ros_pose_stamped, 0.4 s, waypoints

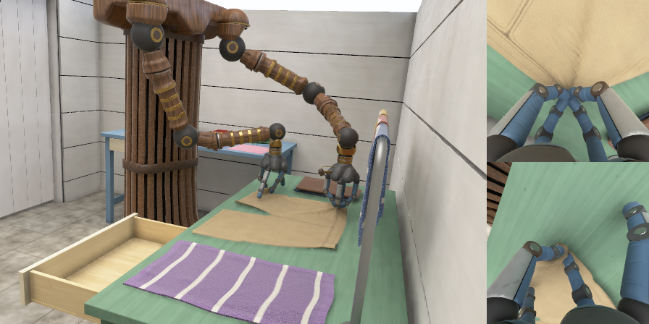R 365 280 819, 0 0 -100, 98 20 0, 1, tips 0 -23 178, 129 0 169, 0 -2 178, -129 0 170. L 718 271 849, 0 0 -100, -94 -33 0, 4, tips 0 14 175, 8 2 172, 0 -9 173, -11 0 174. Base. Camera 1386 -1158 1343, -63 75 -22, 75 65 7
right_pose: {position: {x: 0.3650, y: 0.2800, z: 0.8194}, orientation: {x: -0.633, y: -0.774, z: -0.002, w: 0.001}}
right_gripper: {position: 0.0009}
right_thumb: {thumb_x: 0.0000, thumb_y: -0.0228, thumb_z: 0.1777}
right_index: {index_x: 0.1292, index_y: 0.0001, index_z: 0.1693}
right_middle: {middle_x: 0.0000, middle_y: -0.0023, middle_z: 0.1782}
right_ring: {ring_x: -0.1292, ring_y: 0.0000, ring_z: 0.1705}
left_pose: {position: {x: 0.7183, y: 0.2707, z: 0.8489}, orientation: {x: -0.817, y: 0.577, z: 0.000, w: 0.001}}
left_gripper: {position: 0.0037}
left_thumb: {thumb_x: 0.0000, thumb_y: 0.0142, thumb_z: 0.1748}
left_index: {index_x: 0.0084, index_y: 0.0019, index_z: 0.1719}
left_middle: {middle_x: -0.0001, middle_y: -0.0091, middle_z: 0.1728}
left_ring: {ring_x: -0.0106, ring_y: -0.0003, ring_z: 0.1739}
base: {forward: 0.0000, left: 0.0000, turn_left: 0.000}

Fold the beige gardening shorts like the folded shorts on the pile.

right_pose: {position: {x: 0.3643, y: 0.2793, z: 0.8174}, orientation: {x: -0.633, y: -0.774, z: -0.002, w: 0.000}}
right_gripper: {position: 0.0000}
right_thumb: {thumb_x: 0.0000, thumb_y: -0.0003, thumb_z: 0.1645}
right_index: {index_x: 0.1189, index_y: 0.0001, index_z: 0.1748}
right_middle: {middle_x: -0.0001, middle_y: -0.0370, middle_z: 0.1508}
right_ring: {ring_x: -0.1203, ring_y: 0.0000, ring_z: 0.1752}
left_pose: {position: {x: 0.7185, y: 0.2708, z: 0.8490}, orientation: {x: -0.817, y: 0.577, z: -0.002, w: 0.002}}
left_gripper: {position: 0.0000}
left_thumb: {thumb_x: 0.0000, thumb_y: -0.0019, thumb_z: 0.1644}
left_index: {index_x: -0.0115, index_y: 0.0003, index_z: 0.1576}
left_middle: {middle_x: -0.0002, middle_y: 0.0123, middle_z: 0.1575}
left_ring: {ring_x: 0.0133, ring_y: 0.0004, ring_z: 0.1565}
base: {forward: -0.0004, left: -0.0001, turn_left: 0.000}
